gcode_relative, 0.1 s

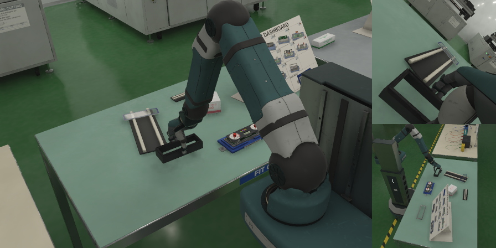R 55 -542 59, -1 0 -100, -3 -100 0, 53, tips 15 12 125, 24 80 125, 7 80 125. Base. Camera 541 428 871, -39 -73 -56, -86 51 -7

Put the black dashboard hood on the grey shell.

G91 G1 X7.0 Y8.5 Z9.4 A-0.1 B0.0 C0.8 S38.0
